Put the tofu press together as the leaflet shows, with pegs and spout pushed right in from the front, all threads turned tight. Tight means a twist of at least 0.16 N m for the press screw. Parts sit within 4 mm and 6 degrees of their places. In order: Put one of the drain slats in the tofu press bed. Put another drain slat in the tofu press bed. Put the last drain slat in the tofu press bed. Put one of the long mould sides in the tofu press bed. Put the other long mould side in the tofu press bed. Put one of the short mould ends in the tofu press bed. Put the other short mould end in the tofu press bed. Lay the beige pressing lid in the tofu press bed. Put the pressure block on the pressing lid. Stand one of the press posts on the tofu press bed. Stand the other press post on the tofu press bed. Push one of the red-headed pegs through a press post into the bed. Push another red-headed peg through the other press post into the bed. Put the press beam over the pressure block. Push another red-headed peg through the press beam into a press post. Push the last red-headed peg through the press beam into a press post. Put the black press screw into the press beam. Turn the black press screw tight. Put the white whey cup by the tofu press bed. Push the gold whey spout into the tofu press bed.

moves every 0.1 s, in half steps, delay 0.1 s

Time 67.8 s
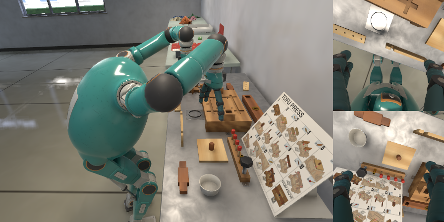C530 R539600423500600500472500596126t500425646i512574647m488574647e495554363 L519605506500600500528500404126t500575645i512426647m488426647e504560578

hold
R500494500 L500494500
R500482500e509500495 L500482500e503498496
R498466500500500498500e507486493 L498466500500500498500e503488496
R498454500e494456499 L498454500e499474494
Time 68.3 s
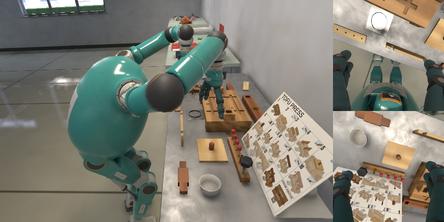C530 R539596423501600500472500596126t500425646i512574647m488574647e496553363 L519601506500600500528500404126t500575645i512426647m488426647e504558578

R498444500500500498500e481432505 L498444500500500498500e493464493
R498446500e476424508 L498446500e491458494
R498450500e474422510 L498452500e487456494
R498458500e474424510 L500456500e485458495
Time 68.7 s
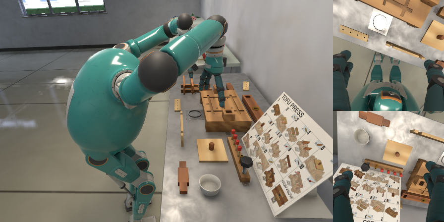C530 R538584422502600500473500596126t500425646i512574647m488574647e491536365 L519589506501600500528500404126t500575645i512426647m488426647e502549576

R500460502e474424512 L500458500500500498500e483458495
R500460502e475426514 L498460500e481458495
R500462502500500498500e475428514 L498464500e479460494
R500462500e475426518 L500464500e475460492
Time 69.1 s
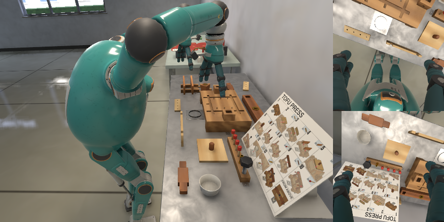C530 R538574423502600500473501596126t500425646i512574647m488574647e486520368 L519579506502600500528500404126t500575645i512426647m488426647e497540575

R500466500e476424524 L502466500e471462491
R504478503500500502500e481426531 L502478502500500502500e469468491
R506496503499500504500e493448529 L504496503499500504500e477486492
R506508503499500504500e506482515 L506508503499500504500
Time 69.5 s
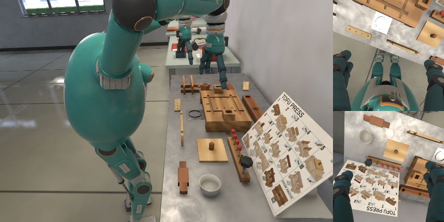C530 R538569423501600500472501596126t500425646i512574647m488574647e482504374 L519574506501600500528500404126t500575645i512426647m488426647e491533573

L504510501
hold
hold
R496496499502500500500
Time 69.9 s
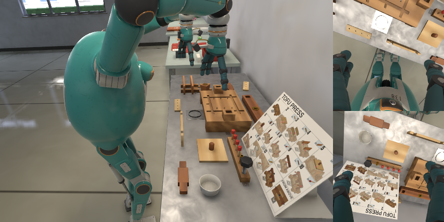C530 R539570423500600499472501596126t500425646i512574647m488574647e483505374 L520576506499600500528500404126t500575645i512426647m488426647e492534573

R498498500 Lt500501499i500499499m500499499
R502498500500500500500 Lt500508496i500492496m500492496
Lt500517489i500482490m500482490
Lt500523483i500476485m500476485
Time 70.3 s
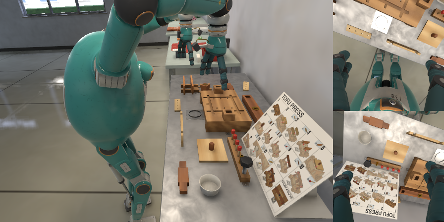C530 R539570423500600500472500596126t500425646i512574647m488574647e483505374 L520576506500600500528500404126t500583641i512418643m488418643e492534573

Lt500519484i500479486m500479486
hold
hold
hold
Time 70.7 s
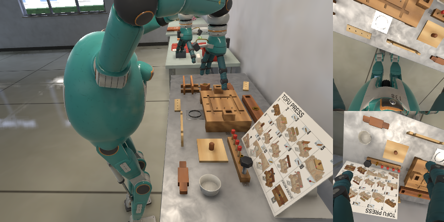C530 R539570423500600500472500596126t500425646i512574647m488574647e483505374 L519575506500600500528500404126t500601626i512398629m488398629e491534573

Li500500499m500500499
L499508506500496500500t500493507i500509505m500509505e495496507
L497528518500486500500t500488510i500513508m500513508e486492522
R500500500 L493550531500476500500t500488510i500513508m500513508e482504536
L490570545500466500500t500488509i500511507m500511507
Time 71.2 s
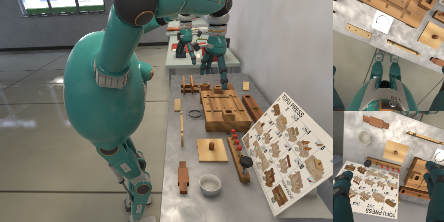C530 R539570423500600500472500596126t500425646i512574647m488574647e483505374 L519580509500600500534500406126t500593633i512407635m488407635e489534578

L489584555500458500500t500489508i500511508m500511508
L489590557500456500500t500489508i500512508m500512508
L489588557500456498500t500488506i500513507m500513507
L487588557500456498500t500488504i500514504m500514504
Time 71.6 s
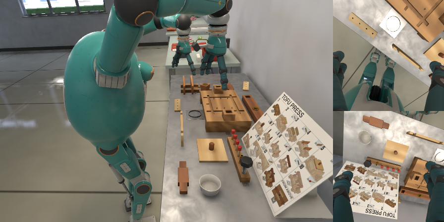C530 R539570423500600500472500596126t500425646i512574647m488574647e483505374 L517599521499600500562500421126t500580643i512421644m488421644e484544589

L487588557500458500500t500490501i500513501m500513501e466554545
L489590557500458500500t500496500i500512500m500512500e465556543
L489590555500456500500t500498500i500511500m500511500e463548538
L489592557500456500500t500495500i500512500m500512500e464544537
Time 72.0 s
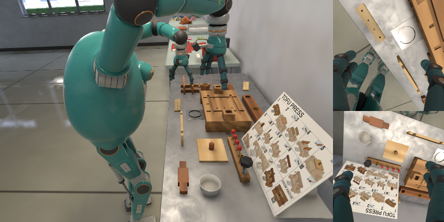C530 R539570423500600500472500596126t500425646i512574647m488574647e483505374 L514618533500600500584500446114t500569646i512438647m488438647e476555599

L489588557500458498500t500490500i500512500m500512500
L487588557500458500500t500490500i500512500m500512500
L489588557500458500500t500491499i500512500m500512500
L489592553500460498500t500492499i500512500m500512500
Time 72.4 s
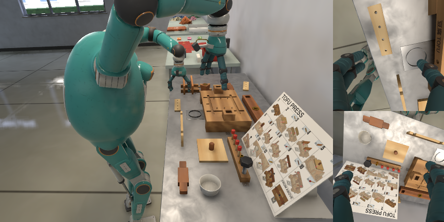C530 R539570423500600500472500596126t500425646i512574647m488574647e483505374 L511638546499600500597500476089t500559646i512452647m488452647e467565605

L491586543500468498500t500491500i500510500m500510500
L494570523500482500500t500490500i500505500m500505500
L499546508500492500500t500489500i500503500m500503500
L500520502t500490500
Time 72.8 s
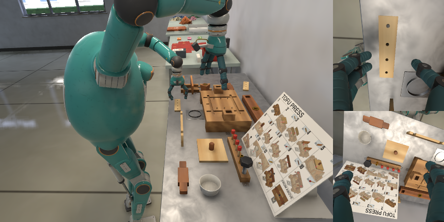C530 R539570423500600500472500596126t500425646i512574647m488574647e483505374 L509655553500600499600500496068t500547646i512463647m488463647e463573607

L500504500t500501500i500502500m500502500
Lt500494499i500508499m500508499
Lt500499500i500501500m500501500
L500508500t500491499i500505499m500505499
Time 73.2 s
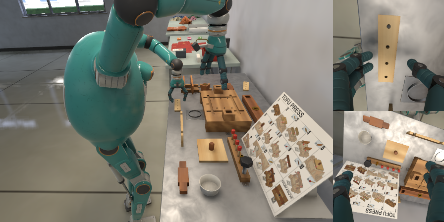C530 R539570423500600500472500596126t500425646i512574647m488574647e483505374 L509657553500600500600500497057t500541645i512467646m488467646e463573607

L498526500502500500500t500499500i500498500m500498500
L496540499t500498500i500497500m500497500
L498538500e505516493
L500526500
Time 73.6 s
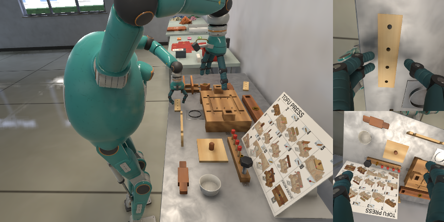C530 R539570423500600500472500596126t500425646i512574647m488574647e483505374 L509663553500600500600500497054t500537645i512466646m488466646e464577605

hold
hold
L500502500t500497500i500503500m500503500
Lt500489500i500511500m500511500
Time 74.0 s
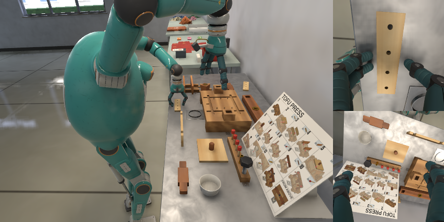C530 R539570423500600500472500596126t500425646i512574647m488574647e483505374 L509665553500600500600500497054t500536645i512465646m488465646e464577605

Lt500488500i500512500
R500500500 Lt500488500i500512500m500511500
Lt500496500i500507500
Lt500495498i500503499m500503499
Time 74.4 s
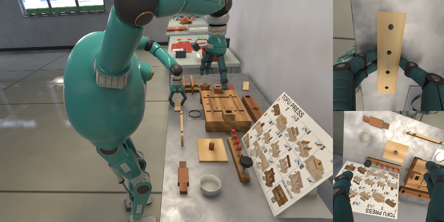C530 R539570423500600500472500596126t500425646i512574647m488574647e483505374 L509665553500600500600500497037t500527646i512474647m488473647e464577605

Lt500488495i500508497m500508497
Lt500481493i500512496m500512496
Lt500483494i500513496
Lt500483495i500515497m500514497
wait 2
L502484500
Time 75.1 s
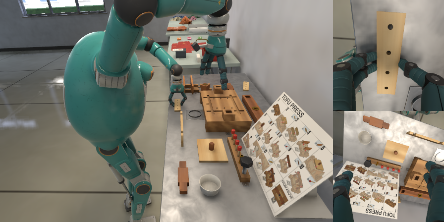C530 R539570423500600500472500596126t500425646i512574647m488574647e483505374 L509665553500600500600500497035t500525645i512474646m488474646e464577605

L502464500
L502438500
L498422500
L500414498
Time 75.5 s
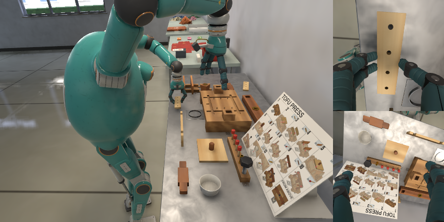C530 R539570423500600500472500596126t500425646i512574647m488574647e483505374 L509655553500600500600500497035t500526645i512474647m488474646e463571607

L500418498
L500434500
L500454500
L500476500
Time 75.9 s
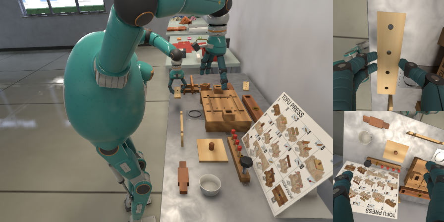C530 R539570423500600500472500596126t500425646i512574647m488574647e483505374 L509639553500600500600500497035t500526645i512474647m488474646e463563609

hold
L500500500
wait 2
B500502496
B501505488
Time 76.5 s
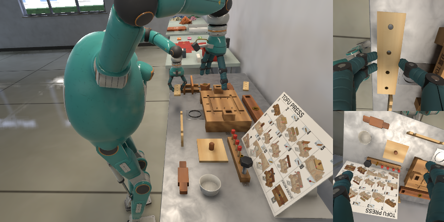C530 R539570423500600500473500596126t500425646i512574647m488574647e482505374 L509637553500600501600500496035t500526645i512474647m488474646e463562609

B501509479
B501512471
L500500502 B502515464
B503519456
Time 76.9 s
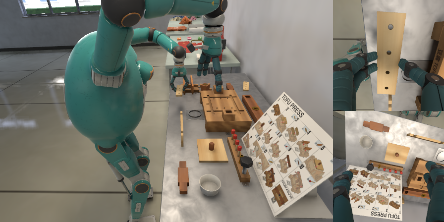C530 R533570419500600500481500598126t500425646i512574647m488574647e473505375 L514637551500600501599500488035t500526645i512474647m488474646e473562611

B503522449
B503524443
B504527437
B505529432
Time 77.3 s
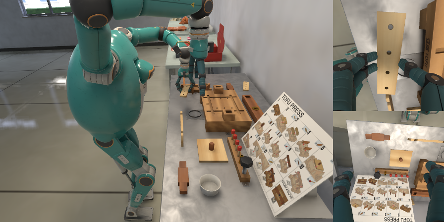C530 R519570413500600500498500600126t500425646i512574647m488574647e453505380 L524637546500600501596500471035t500526645i512474647m488474646e494562612

B505530428
B505532425
B505533422
B506533420
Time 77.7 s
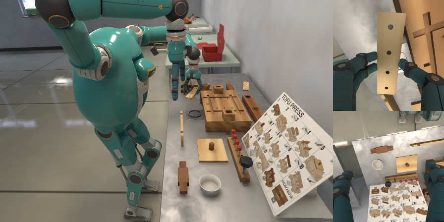C530 R500570408500600500521500598126t500425646i512574647m488574647e428505392 L536637537500600501587500450035t500526645i512474647m488474646e521562608

B506534418
B506534419
B506534419
B506534421
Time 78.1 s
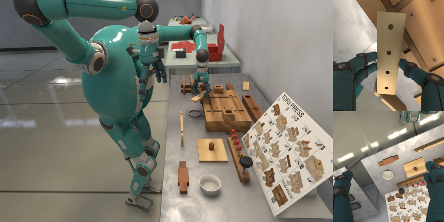C530 R479570408500600500545500589126t500425646i512574647m488574647e405505410 L545637525500600501571500430035t500526645i512474647m488474646e549562597

B505533424
B505531427
B504528431
B504526436
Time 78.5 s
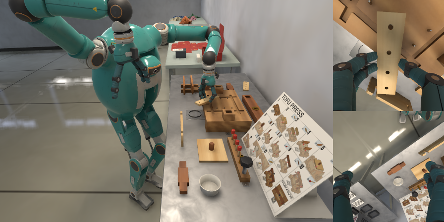C530 R461570413500600500564500577126t500425646i512574647m488574647e389505432 L551637512500600500554500416035t500526645i512474647m488474646e571562581

B504524442
B503522449
B502519456
B502516463
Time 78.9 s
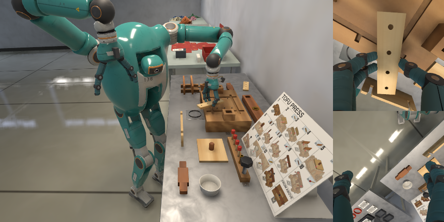C530 R449570419500600500575500566126t500425646i512574647m488574647e380505449 L554638501500600500539500408035t500526645i512474647m488474646e584562567

B502513470
B501509478
B500505486
B500502494
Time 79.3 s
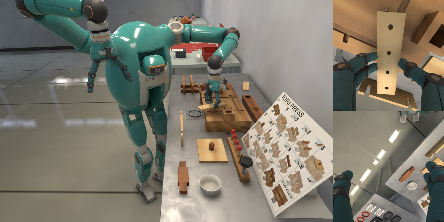C530 R444570422500600500580500560126t500425646i512574647m488574647e378505457 L554638497500600500533500405035t500526645i512474647m488474646e590562560

hold
Li500515495
hold
hold
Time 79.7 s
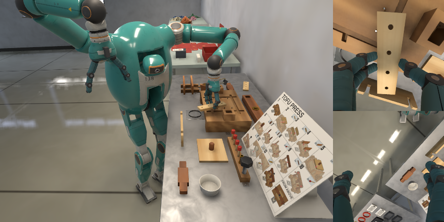C530 R443570422500600500580500560126t500425646i512574647m488574647e378505457 L554637497500600500533500405034t500526645i512475646m488474646e590562560

hold
L516496513500496500500
L534492528500488500500
L554490543500474500500
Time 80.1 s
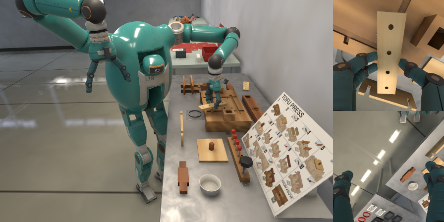C530 R443570422500600500580500560126t500425646i512574647m488574647e378505457 L558637499500600500536500407034t500526645i512475646m488474646e590561564

L562490551500462500500
L557492546500452500500
L546494538500448500500
L541496531500446500500
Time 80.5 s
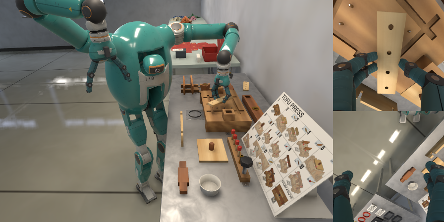C530 R443570422500600500580500560126t500425646i512574647m488574647e378505457 L570635509500600500565500424034t500526645i512475646m488474646e591557578

L539498531500446500500
L537498531500446500500
L537498531500446500500
L538496529500446500500e495480532
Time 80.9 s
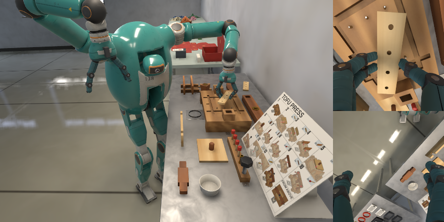C530 R443570422500600500580500560126t500425646i512574647m488574647e378505457 L578634516500600500590500457034t500526645i512475646m488474646e590555586

L536498528500448500500
L529500523500454498500
L519504517500464500500
L511518508500478500500
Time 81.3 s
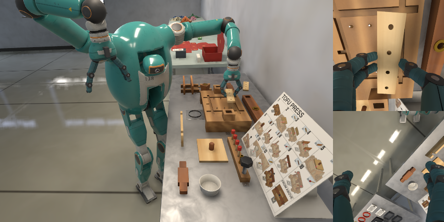C530 R443570422500600500580500560126t500425646i512574647m488574647e378505457 L585634521500600500600500491034t500526645i512475646m488474646e589552591

L502532502
L498524500500498500500
L500508500
hold
